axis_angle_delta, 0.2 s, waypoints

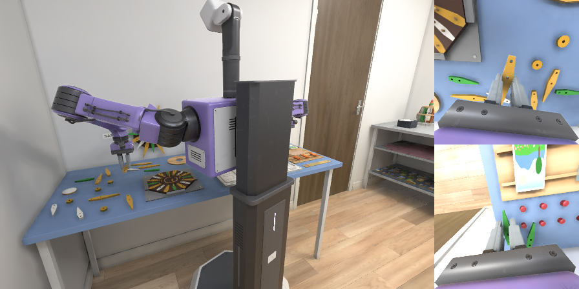R 315 -782 47, 0 0 -100, 22 98 0, 16. L 497 301 66, 0 0 -100, 39 92 0, 21. Base. Camera -526 516 455, 76 -58 -29, -62 -79 -2

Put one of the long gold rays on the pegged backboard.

right position: 0.0 0.0 -0.1; rotation: 0.49 0.03 -0.87 0.4; gripper: 0.0
left position: -5.4 -10.1 0.3; rotation: 0.00 0.00 -1.00 4.5; gripper: 0.0
base: 0.0 0.0 0.0
